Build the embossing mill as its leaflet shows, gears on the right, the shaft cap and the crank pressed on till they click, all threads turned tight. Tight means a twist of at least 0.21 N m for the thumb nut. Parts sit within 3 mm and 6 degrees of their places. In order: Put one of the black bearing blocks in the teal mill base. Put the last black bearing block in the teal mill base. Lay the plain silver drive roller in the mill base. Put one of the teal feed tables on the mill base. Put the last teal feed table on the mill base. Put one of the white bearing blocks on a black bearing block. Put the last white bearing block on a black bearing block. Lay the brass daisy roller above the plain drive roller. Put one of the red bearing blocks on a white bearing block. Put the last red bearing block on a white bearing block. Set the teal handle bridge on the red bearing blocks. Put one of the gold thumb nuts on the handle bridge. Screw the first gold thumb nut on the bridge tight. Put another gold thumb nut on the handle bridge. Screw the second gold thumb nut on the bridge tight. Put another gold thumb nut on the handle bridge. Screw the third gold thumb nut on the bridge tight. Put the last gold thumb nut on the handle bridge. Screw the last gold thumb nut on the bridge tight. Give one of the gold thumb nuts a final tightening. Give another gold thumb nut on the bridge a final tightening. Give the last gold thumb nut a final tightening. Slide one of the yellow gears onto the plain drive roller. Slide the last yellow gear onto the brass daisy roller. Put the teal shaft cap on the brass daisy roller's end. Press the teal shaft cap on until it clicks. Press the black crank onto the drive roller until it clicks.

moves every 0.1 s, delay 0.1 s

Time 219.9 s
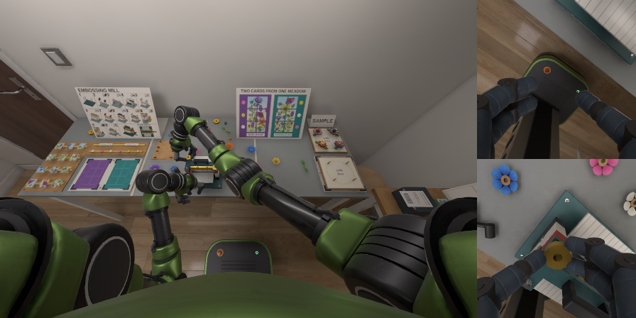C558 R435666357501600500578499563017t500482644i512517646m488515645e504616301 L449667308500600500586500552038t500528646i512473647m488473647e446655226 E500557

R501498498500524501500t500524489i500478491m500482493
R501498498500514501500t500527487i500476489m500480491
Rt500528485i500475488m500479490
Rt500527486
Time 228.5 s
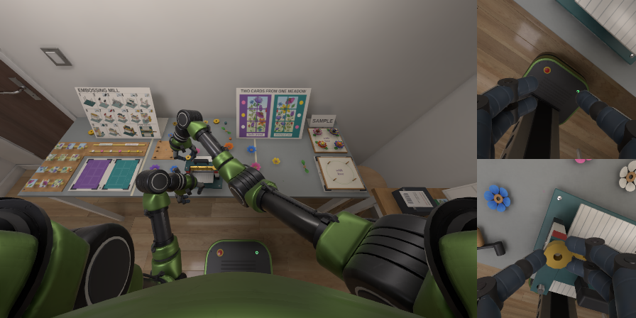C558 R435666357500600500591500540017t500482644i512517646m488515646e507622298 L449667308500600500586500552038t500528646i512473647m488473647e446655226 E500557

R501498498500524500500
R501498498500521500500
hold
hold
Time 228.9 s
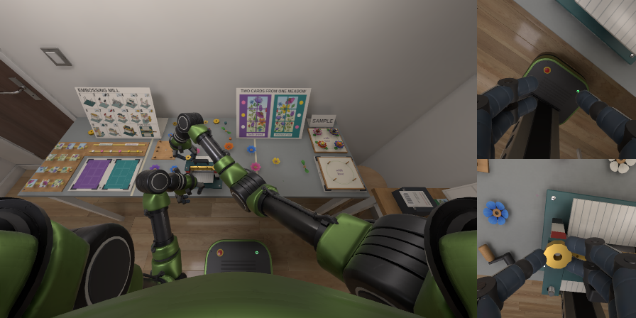C558 R435666357500600500598500518017t500482644i512517646m488515646e508626295 L449667308500600500586500552038t500528646i512473647m488473647e446655226 E500557

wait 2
R501498499t500520491i500483493m500485494
R501497500t500507497i500494498m500495498
Rt500499500i500501500m500501500
R501497500500499500500t500498500i500502500m500502500
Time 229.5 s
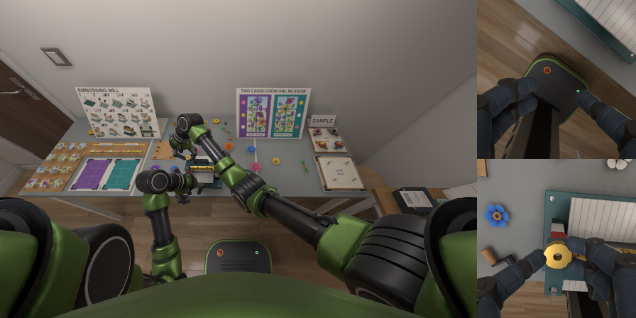C558 R435666357500600500599500517018t500481644i512517646m488516646e508626295 L449667308500600500586500552038t500528646i512473647m488473647e446655226 E500557

R501498500500490500500t500497500i500503500m500503500
R501499499500479500500t500497500i500503500m500503500
R501500499500464500500
R501500498500455500500t500499500i500503500m500504500
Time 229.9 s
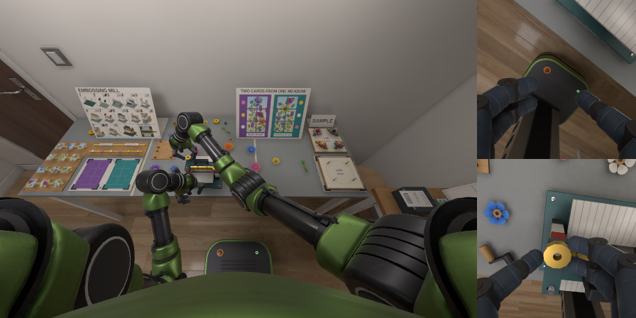C558 R435665357500600500595499530025t500478645i512521646m488519646e507622298 L448667308500600500586500552038t500528646i512473647m488473647e446655226 E500557

R501499499500454501500t500499500
R501498498499461501500t500502501i500496500m500496500
R501498498499474500500t500503501m500496500
R501498498500487500500
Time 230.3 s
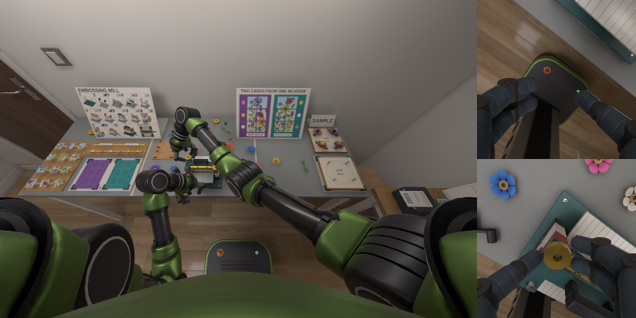C558 R435666357500600500570500571026t500477645i512521646m488520646e503613303 L449667308500600500586500552038t500528646i512473647m488473647e446655226 E500557

Rt500505500i500495500m500495500
Rt500506500i500495500m500501500
Rt500507497i500495498m500495498
R501499499t500518491i500486494m500486494
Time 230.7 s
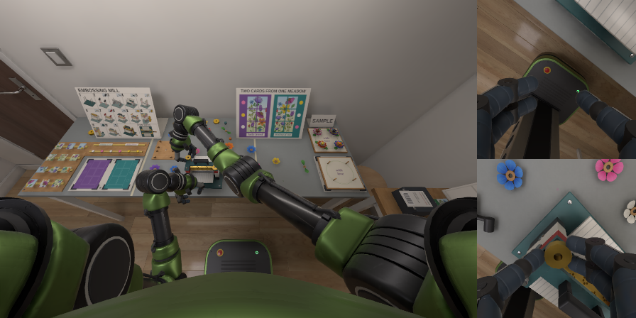C558 R435665357500600500565500576020t500481646i512518647m488518647e502612304 L449667308500600500586500552038t500528646i512473647m488473647e446655226 E500557

Rt500527485i500478490m500477490
Rt500525487i500479491m500479491
Rt500527486i500477490m500477490
R502498499500502500500t500528485i500476489m500476490
R502498499500511500500
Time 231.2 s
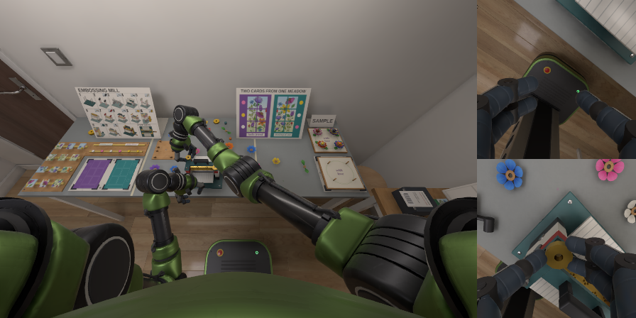C558 R435666357500600500565500576017t500483644i512517646m488517646e502612304 L449667308500600500586500552038t500528646i512473647m488473647e446655226 E500557

R502498499500522500500
R502498499500530501500m500477490
R502498499500532501500t500526487i500478490m500479491
R501498498500524501500i500477490
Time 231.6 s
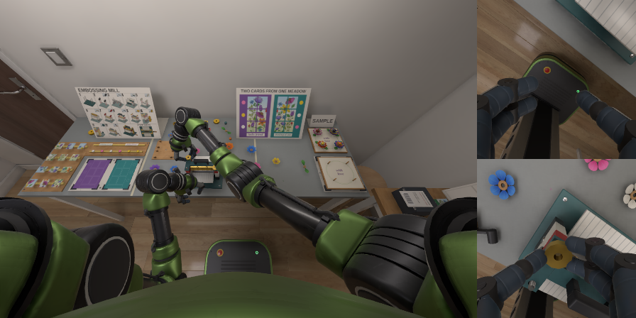C558 R435666357500600500583500555017t500482644i512517646m488515646e505619300 L449667308500600500586500552038t500528646i512473647m488473647e446655226 E500557

Rt500527485i500476489m500479490
hold
Rt500527486
hold
